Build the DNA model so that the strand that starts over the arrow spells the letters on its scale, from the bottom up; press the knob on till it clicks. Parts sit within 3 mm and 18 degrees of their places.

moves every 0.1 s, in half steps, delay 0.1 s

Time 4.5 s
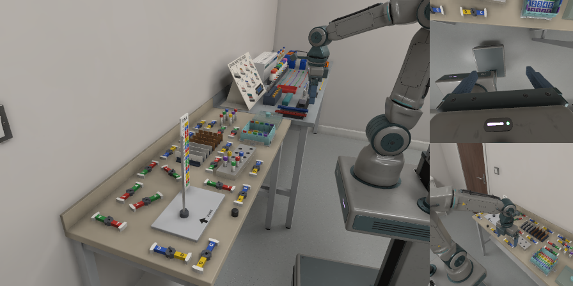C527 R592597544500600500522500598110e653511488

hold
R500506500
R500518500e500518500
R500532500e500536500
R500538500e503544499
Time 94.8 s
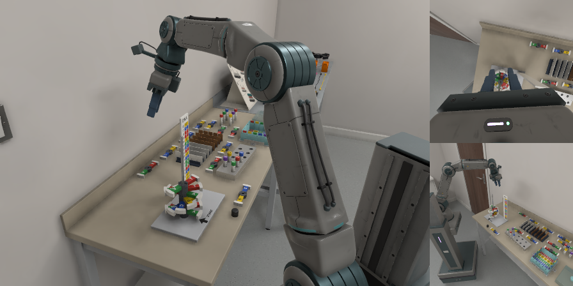C527 R450580454466594502506500600028e524529383

B500500579
B501500581
R501500498 B501500583
B501500582
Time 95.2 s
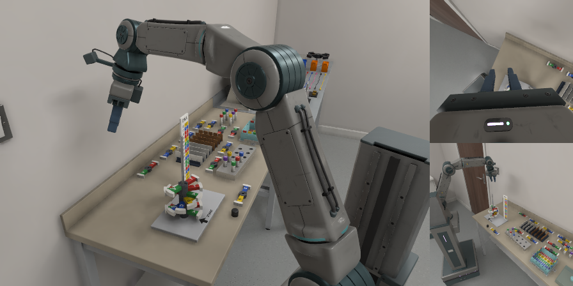C527 R430580427467594494484501599028e517529375

B501500581
B501500577
B502499572
B501499565
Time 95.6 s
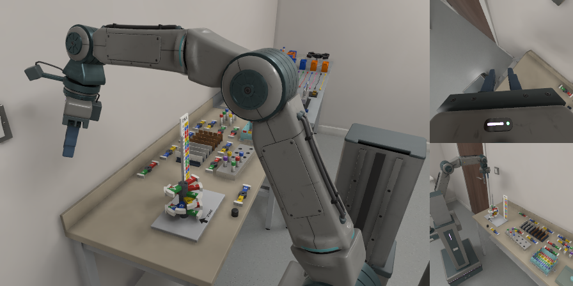C527 R416580395469594487461500592028e514529365

B501499557
R499498502 B501499548
B501499537
R499500502 B501499527
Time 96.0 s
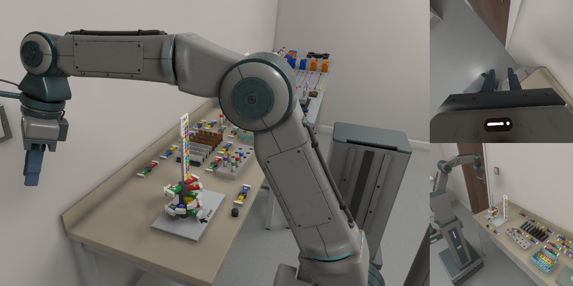C527 R411580370472594481446500584028e512529356

R501500503 B501499516
R501500503
B496499501
B490499500
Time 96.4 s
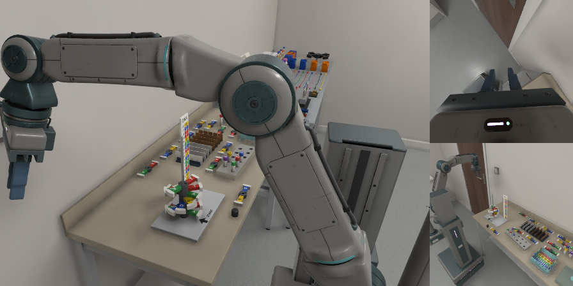C527 R410580362473594480441500581028e512529354

B482499498
B475499493
B469500491
B463500489
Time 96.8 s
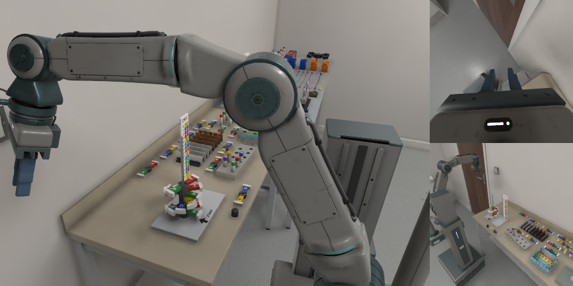C527 R412580365473594479440500580028e514529360

B457500490
B451501491
B446501490
B441502491
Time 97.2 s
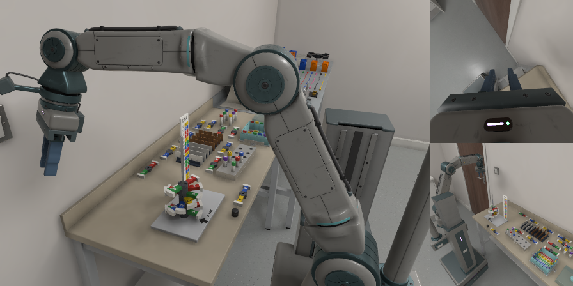C527 R417580383473594479440500580028e518529377

B437502493
B434502495
B431502497
B428502498
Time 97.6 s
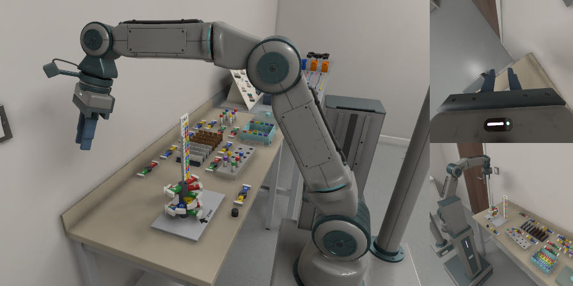C527 R424580410473594480441500581028e526529402

B426502499
B426502500
B425502501
R500500500 B425501502
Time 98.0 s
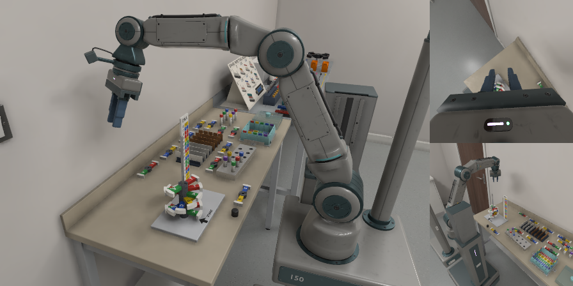C527 R433580441473594480442500581028e534529432

B426501504
B428501504
B429501503
B432501503
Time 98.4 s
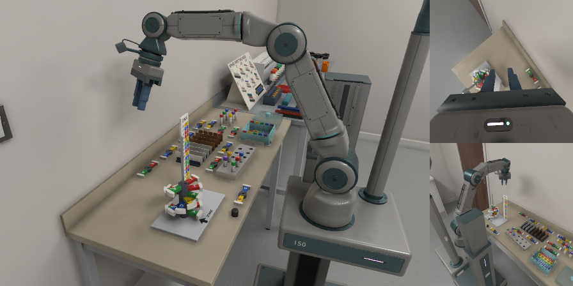C527 R442580471473594480442500581028e543529462

B435501503
B439501502
B444501502
B449500502
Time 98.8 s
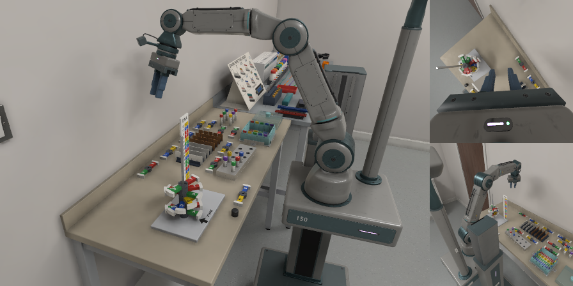C527 R450580497473594480441500581028e551529489

B454500503
B459500503
B465500502
B472500502
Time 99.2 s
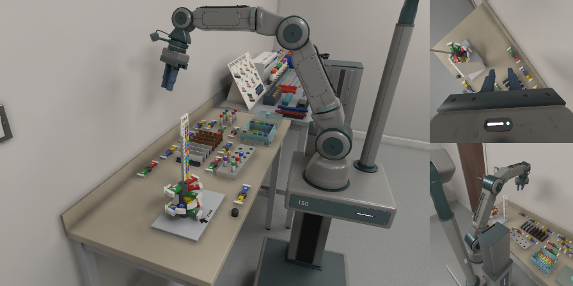C527 R456580516473594480441501581028e557529508

B479500501
B485500501
B492500500
B498500496
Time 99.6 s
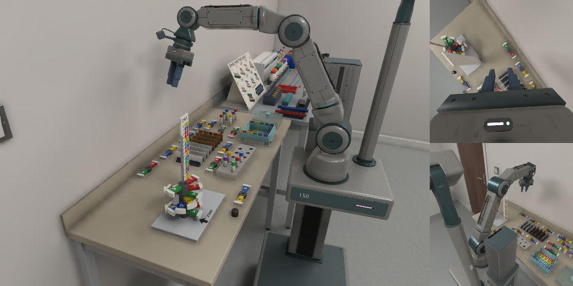C527 R459580525473594480441501581028e560529517

B500500483
R500500500 B500500464
B500500446
R501500504 B500500435
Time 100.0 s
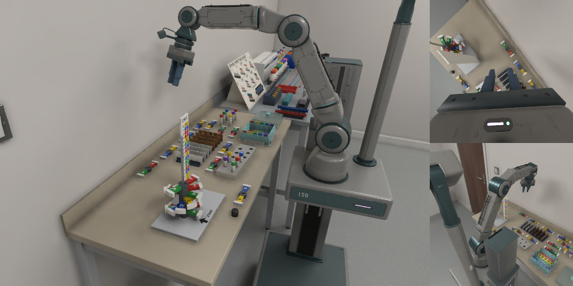C527 R459580531472594481444500583028e560529520

B500500430
R501500503 B500500430
B500500435
B500500444
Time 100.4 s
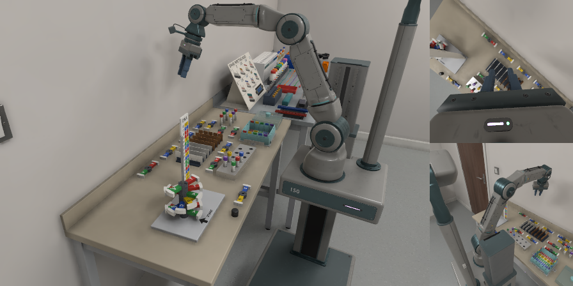C527 R465580560469594487461500592028e562529529

B500500458
R499498497 B501500475
hold
R498500495
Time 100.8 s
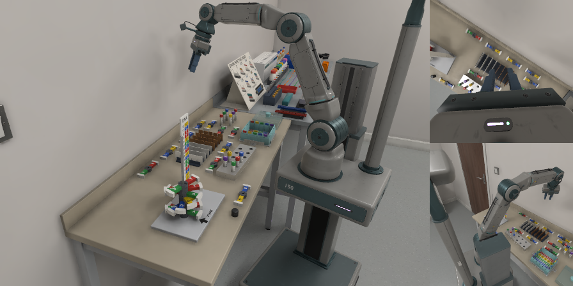C527 R472580579467594491474501597028e564529535

hold
hold
hold
hold
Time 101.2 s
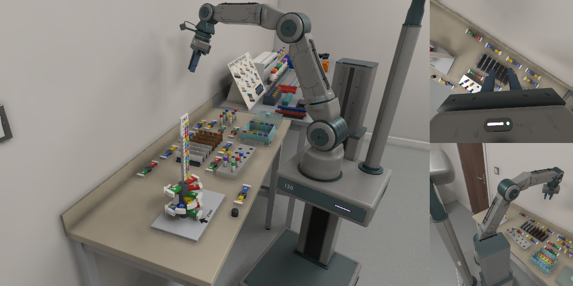C527 R472580578467594491474500597028e564529534

hold
R501484496
R505470491500502500500
R512466470500514500500
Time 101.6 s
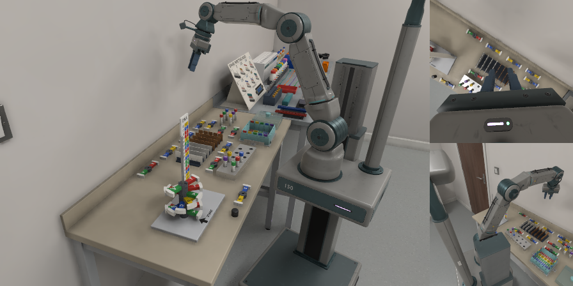C527 R472578577467594491474500597028e564529534

R520476448498530499500
R523504427498544499500
R521536420498552499500
R513560426498556499500
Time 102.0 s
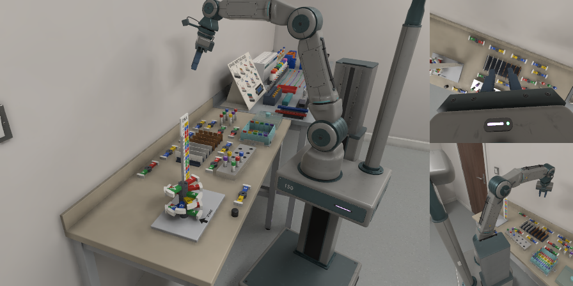C527 R476576566466594498498501600028e570524525

R503568436496556501500
R496572450496556501500
R489574458497556501500
R483574464497554501500
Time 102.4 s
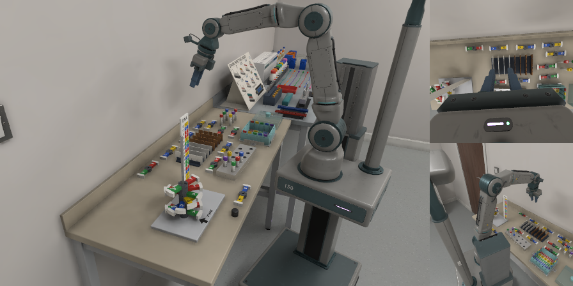C527 R476591553468594510538503592028e576521516

R478572471497554501500
R475572481497554501500
R472572482497554503500
R468574487499556504500
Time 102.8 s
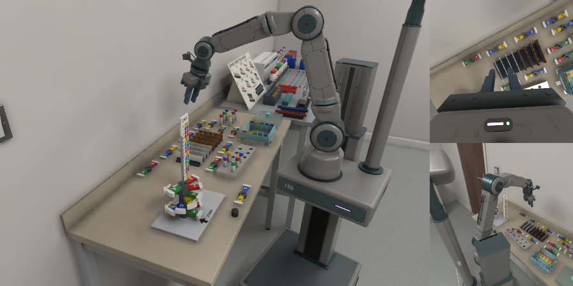C527 R471606548473594520570505571028e569522514

R465576490499558504500e431528497
R461578495499558504500
R458578500499558504500
R455578501499558504500
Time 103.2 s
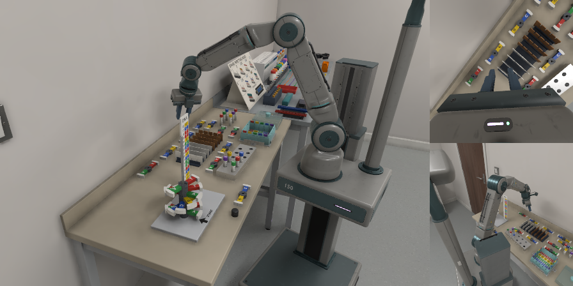C527 R464622546481594529593507536028e555528513

R454580503499558504500
R454582510501558504500
R452586511501556504500
R454590512501554503500
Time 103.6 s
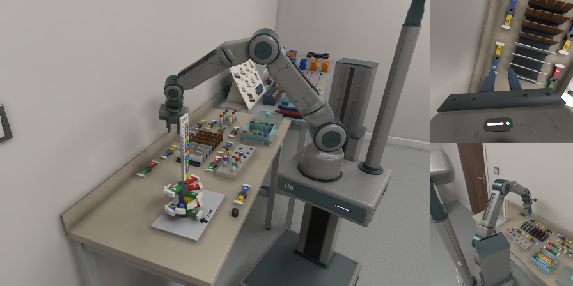C527 R454639548493594534599509494028e536541510

R459588514501548503500
R473568510501532503500
R485546506
R495520502499502502500
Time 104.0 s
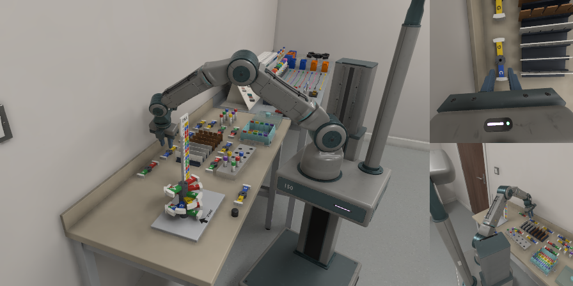C527 R447656550503593536593510466028e520558508

hold
hold
R501500498
hold
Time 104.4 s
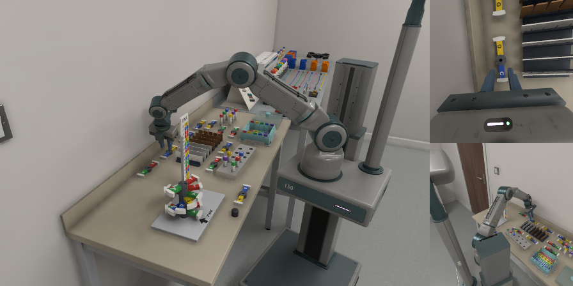C527 R447658550502594535593511466028e519560508

hold
R500510500
R497524501
R497538501
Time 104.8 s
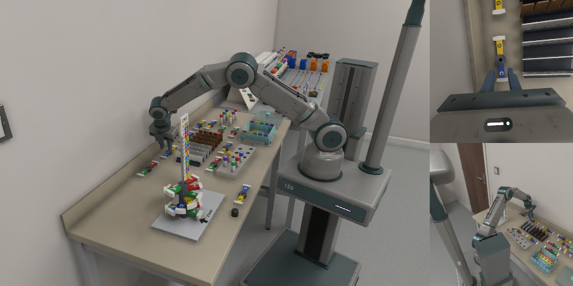C527 R446659550502594535593511466028e519560508

R495544502e485524507
R496536501e489520509
R497522501
hold
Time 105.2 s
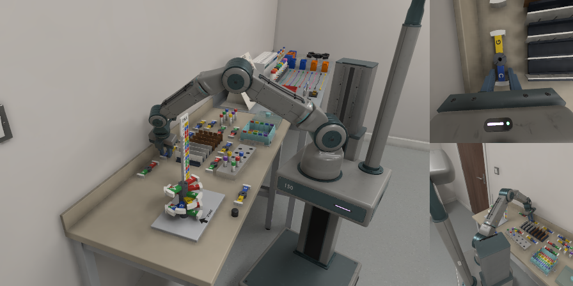C527 R446667551502594535593511466028e516565509

R500502500500500500472
hold
hold
hold
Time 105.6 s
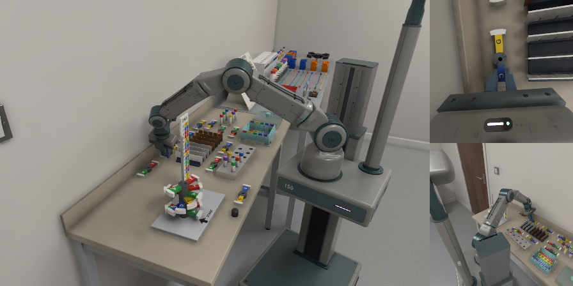C527 R446667551502594535593511466014e515565509

R502500501
R502488501
R503470497
R503448486500498500500
R502432471500496500500
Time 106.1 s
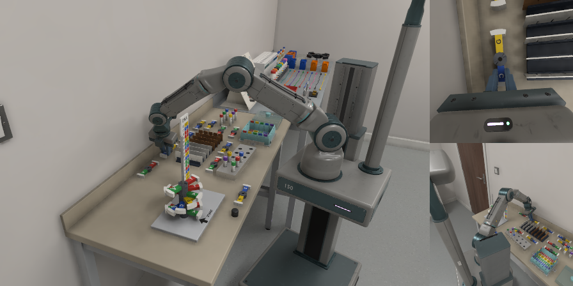C527 R446663550502594535593511466014e517563509

R499420455501494498500
R498414444499492496500
R500412439498490495500
R501414437498490495500
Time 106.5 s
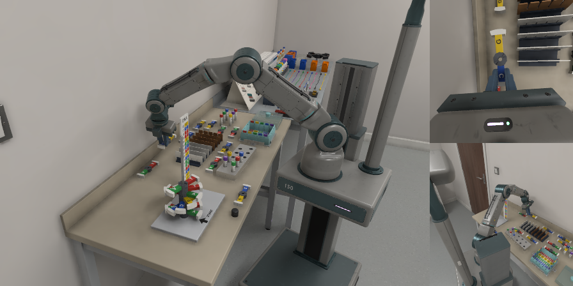C527 R445646540502594535595509471014e522555505

R502416433499490496500
R504418432499488496500
R506420428499488496500e525474483
R508422429500488494500
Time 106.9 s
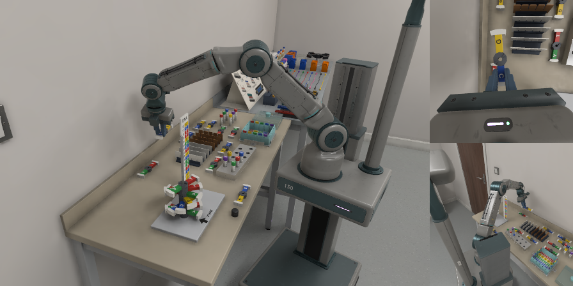C527 R446629526502594534598506479014e528548499

R508424427500488494500
R511426424499488496500
R515428420498490495500
R515432420498490495500
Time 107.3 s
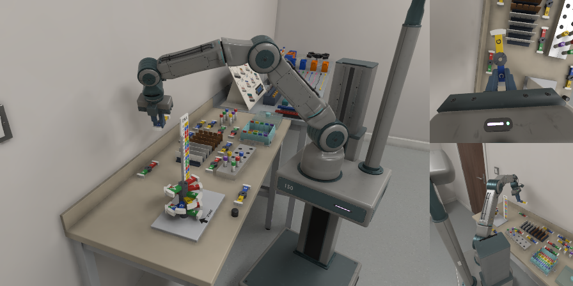C527 R448613510502594534599502487014e533544495

R517436419499490496500
R520438416501492496500
R524442413501494496500
R526446412
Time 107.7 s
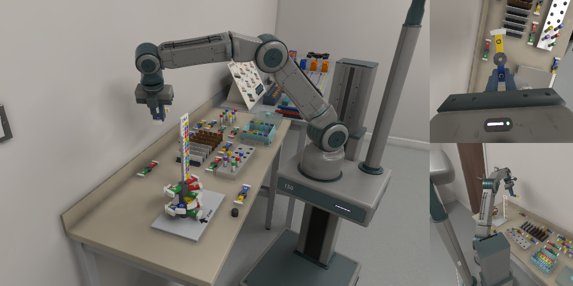C527 R451599493503594534600499494014e536542489

R529450410
R533454410
R536464409
R541470406
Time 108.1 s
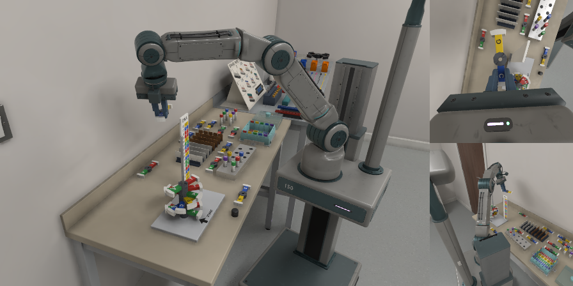C527 R458589474503594534600499495014e539542482

R545480406
R547488406
R550502411
R549514419e520494477
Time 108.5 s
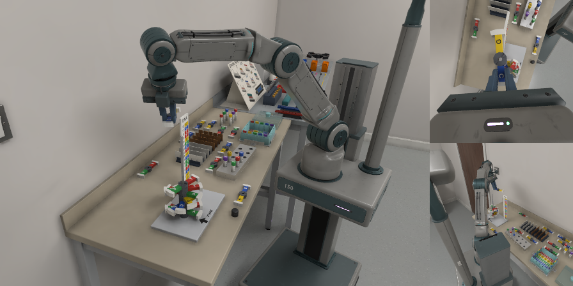C527 R467585454503594534600499495014e543542473

R538520443
R522522467
R508516488
R503506497
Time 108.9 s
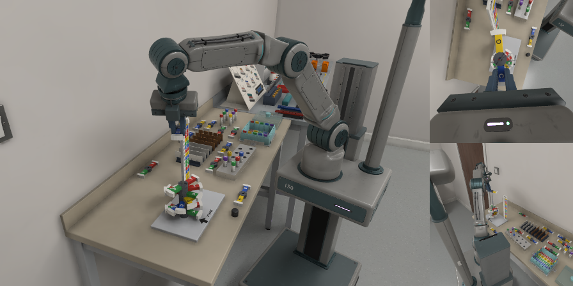C527 R474589443503594534600499495014e546541470

hold
hold
R499508497501500504500
R501516498501498509500
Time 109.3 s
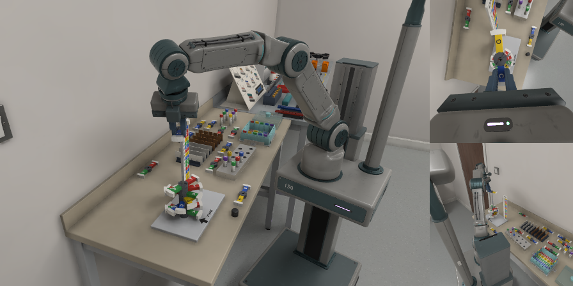C527 R474589443503594534600499495014e546540470

R500518500499498508500
R499520502
R497534501
R500554500
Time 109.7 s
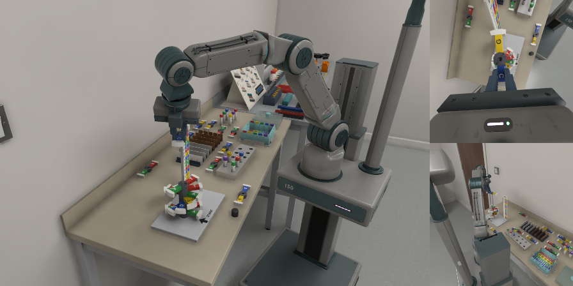C527 R474594443499594534600503495014e549538470

R501578498
R498594499
R498604499
R500604500
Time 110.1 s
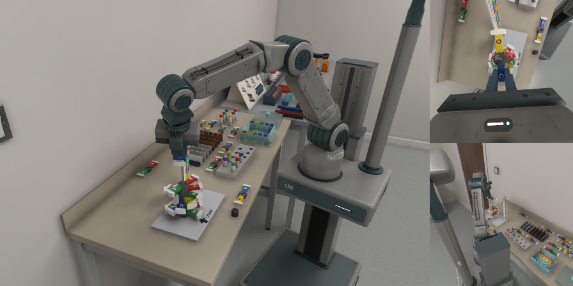C527 R474611443499594534600503495014e548539469

R501596498
R501582498
R501558498e485516495
R500534500
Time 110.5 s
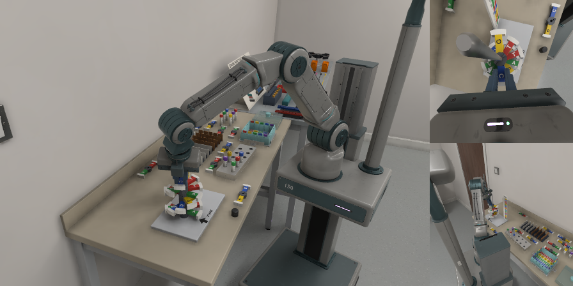C527 R474630443499594534600503495014e545543466

R500514500
hold
hold
R500500500500500500514
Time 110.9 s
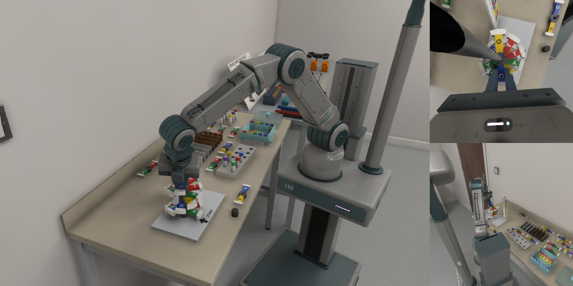C527 R474633443499594534600503495014e544544466

hold
hold
R500500500
R499492497
R501478492
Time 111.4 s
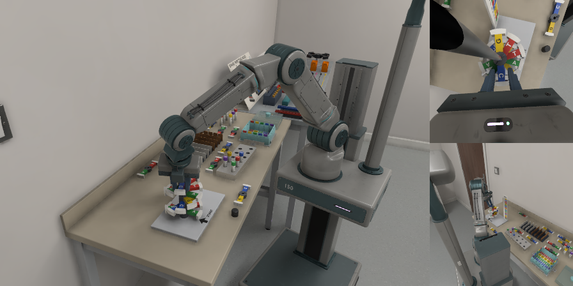C527 R474633443499594534600503495028e544544466

R508464488
R524456487
R549458493
R578472506
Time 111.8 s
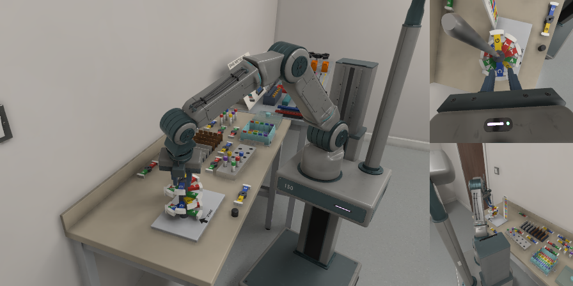C527 R476627441499594534600503495028e546542466

R597490520
R600510534
R592526546
R583540554
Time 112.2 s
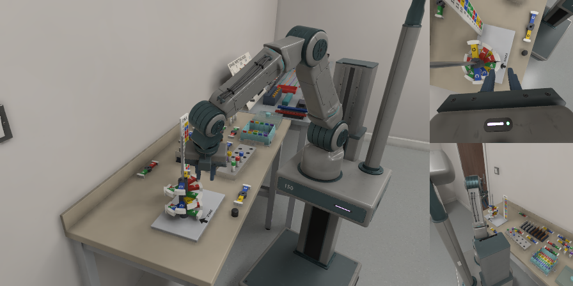C527 R495624444498594534600504496028e560532472

R575552560501506498500
R567560563501512498500
R558566566499520496500
R549570567499526496500e489498513
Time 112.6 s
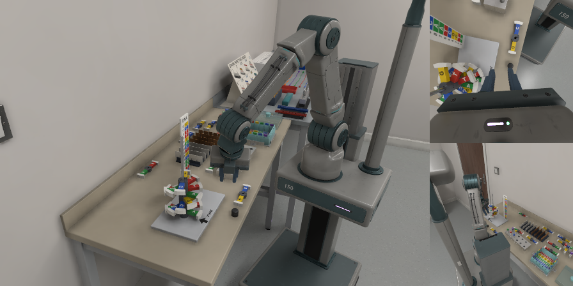C527 R511635457500594535600503492028e568527478

R541574565499530496500
R534576560499528496500
R525568549499522496500
R514552532499514497500
